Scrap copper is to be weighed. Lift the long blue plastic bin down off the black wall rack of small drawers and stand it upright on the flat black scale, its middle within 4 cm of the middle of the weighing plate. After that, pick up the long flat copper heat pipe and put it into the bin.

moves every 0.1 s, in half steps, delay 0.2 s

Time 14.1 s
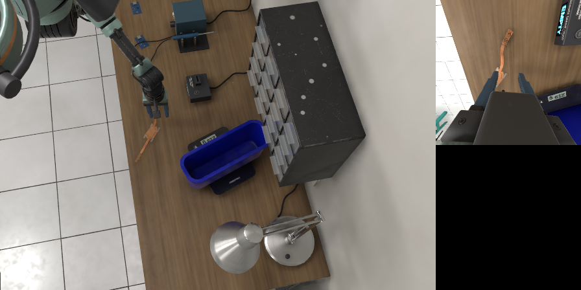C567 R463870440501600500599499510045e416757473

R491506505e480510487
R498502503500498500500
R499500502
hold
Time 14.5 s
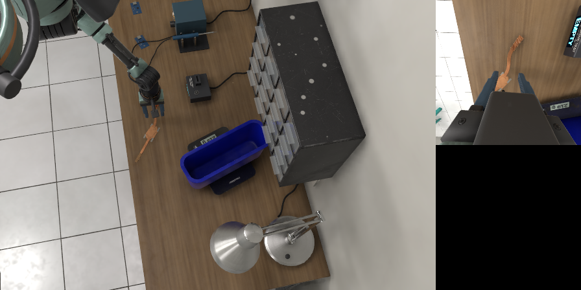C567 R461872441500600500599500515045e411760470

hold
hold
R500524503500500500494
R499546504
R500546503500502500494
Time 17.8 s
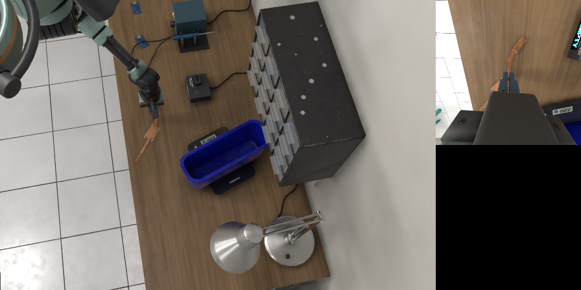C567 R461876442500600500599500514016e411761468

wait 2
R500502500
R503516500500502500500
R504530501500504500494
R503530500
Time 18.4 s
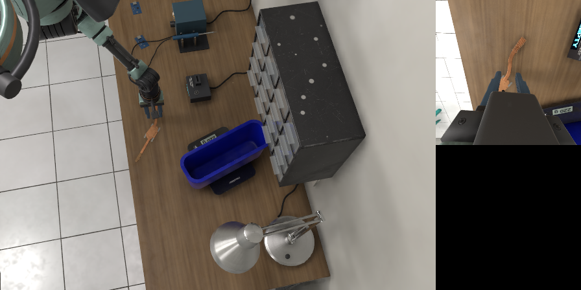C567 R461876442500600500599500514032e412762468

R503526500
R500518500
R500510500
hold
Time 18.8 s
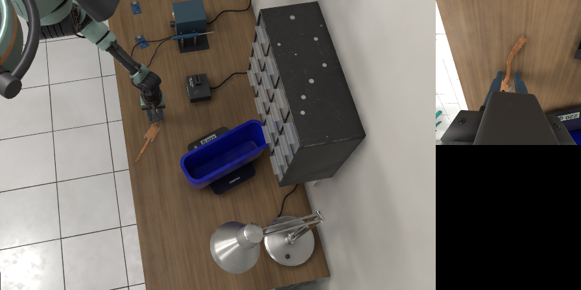C567 R461883442500600500599500513026e415765465

R500502500500500500494
hold
R500502500500500500494
hold
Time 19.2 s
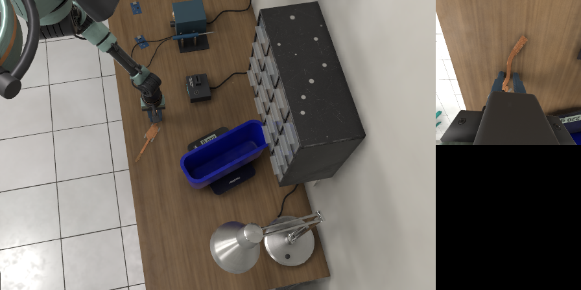C567 R461883442500600500599500513020e415765465

R500502500500500500495
hold
R500502500500500500497
hold
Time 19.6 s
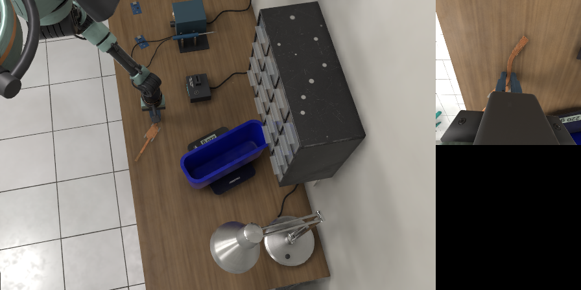C567 R461883442500600500599500513009e415765465

R500500500
R500486500
R500470500
R500466500
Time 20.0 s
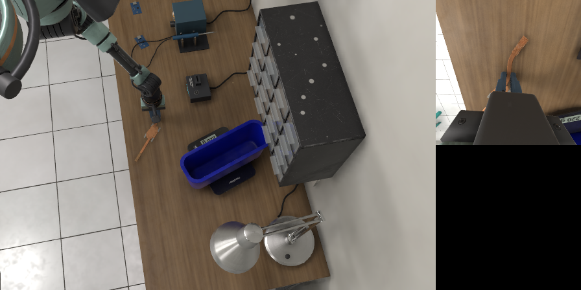C567 R461882442500600500599500513009e414764465

R500470500
R500484500
R500496500
hold
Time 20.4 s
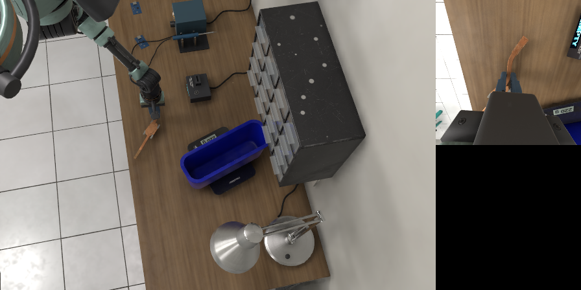C567 R461876442500600500599500513009e412761468

hold
R515486494498504499500
R532470484497510498500
R547454475498516496500
R559444470496520495500
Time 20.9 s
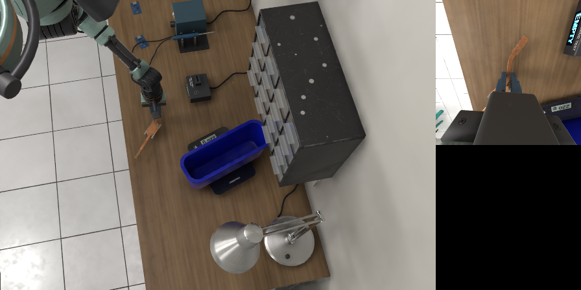C567 R465873441501600499600499509009e413761469

R566438467496522495500
R570434465496522495500
R570434465495522494500
R571434464495524494500
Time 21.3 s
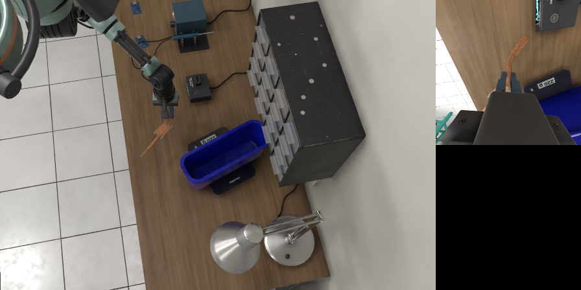C567 R479859433505600496600495493009e421758472

R572436462495524494500e556486506
R575440462494524495500
R578450461495524494500
R583460458495524494500
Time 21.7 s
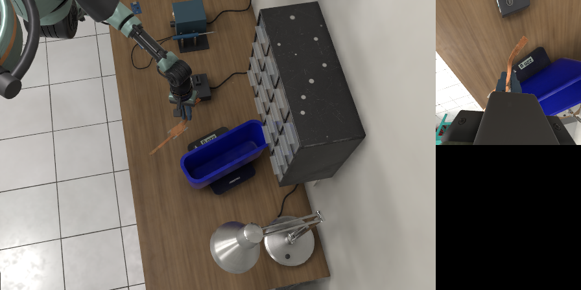C567 R495845425508599491596490475009e433756473

R588472454495522494500
R591482454495522494500e577494469
R591490454495524494500e579490463
R590500456496522492500e575490455
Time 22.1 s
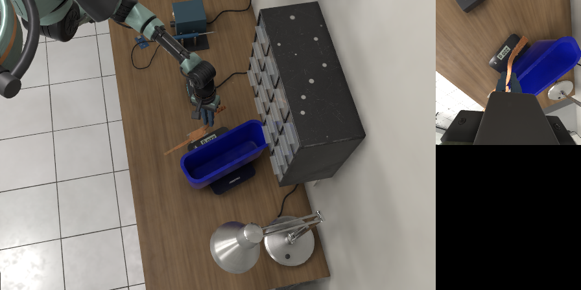C567 R512838416510599486591485461009e445755469

R579520460498518493500e567496446
R564542466500514497500e558502438
R539562479505508496500e538510441
R515574491509502495500e519518449
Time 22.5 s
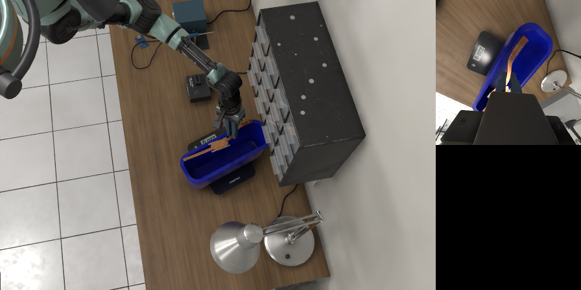C567 R530841407511598482583481447009e462753459

R505578496515498491500
R502578497518496486500
R501570496518496486500
R501558496513498490500
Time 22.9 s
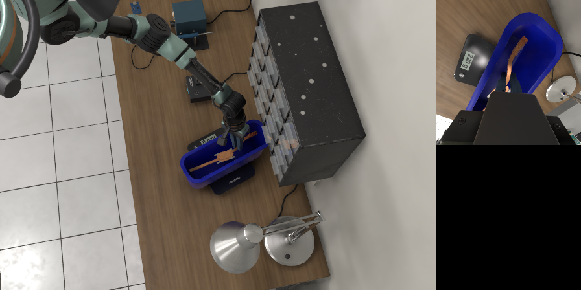C567 R534857404515598490581482444009e468757446

R501542498
R500528503
R500514503501500498500
hold
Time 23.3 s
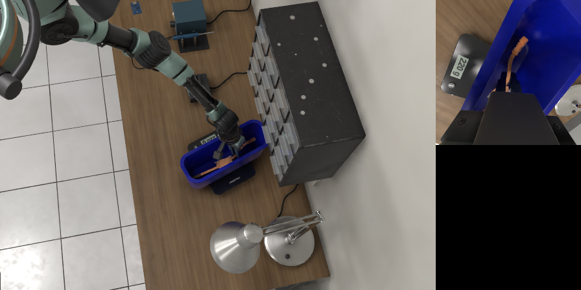C567 R534869403521598498581482444009e469761434

hold
hold
R500500500500500500511
hold
hold
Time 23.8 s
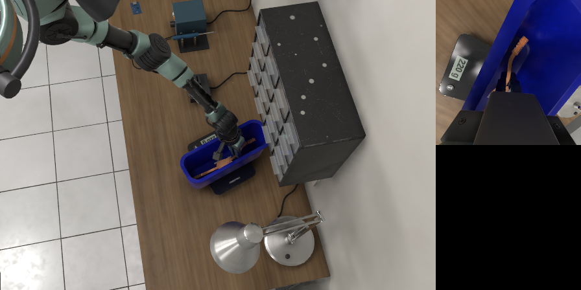C567 R534870403521598498581482444009e469761433

hold
R500488500499500502500
R500466503495500504500e498488539
R498438506488502506500e494482564
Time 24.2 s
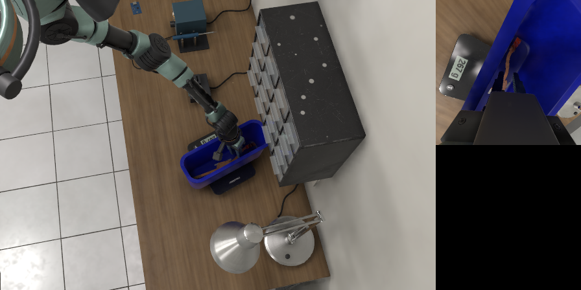C567 R534870403521598498581482444020e469761433

R497414508484502508500e488476574
R492402507483502509508e484474573
R486396505483504509500e482472569
R470404500487504507535e475476562
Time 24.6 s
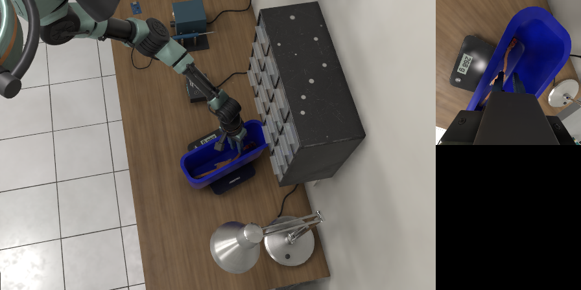C567 R534857404517598491581480444020e467758446

R448420492492502504500e466484554
R443440489496500502538
R453458489
R471476492500500503500
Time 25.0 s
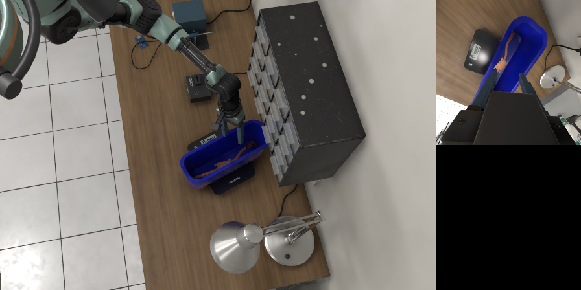C567 R526834404513597480581478445063e459753462

hold
hold
hold
hold
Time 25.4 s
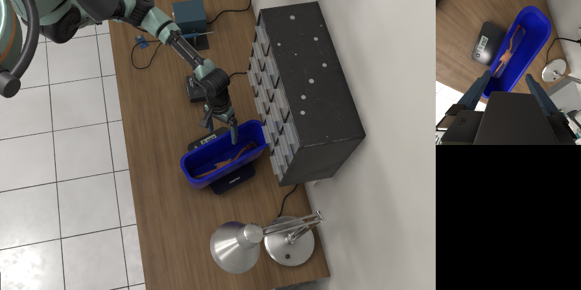C567 R520830403512597481581479445080e457752464

hold
hold
hold
hold
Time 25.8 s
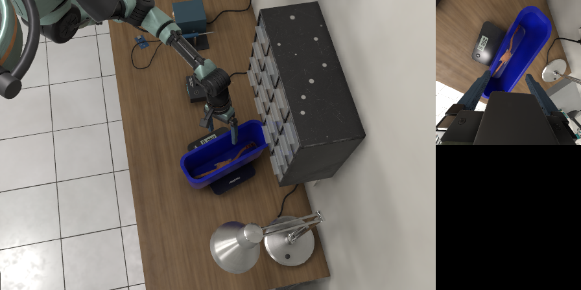C567 R520830403512597480581479445080e457752464

hold
hold
hold
hold
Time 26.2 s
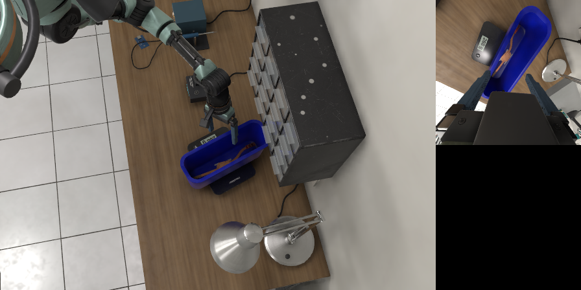C567 R520830403512597480581479445080e457752464

done
